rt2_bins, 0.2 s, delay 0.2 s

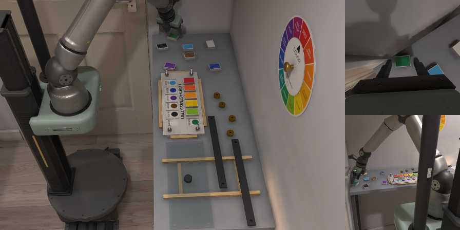R 464 418 42, 19 36 -91, 89 -46 0, 61. Base. Camera 406 -1027 1103, 3 66 -75, 100 -4 0

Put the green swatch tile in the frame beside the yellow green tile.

0 128 128 120 128 128 128 114 128 128 128
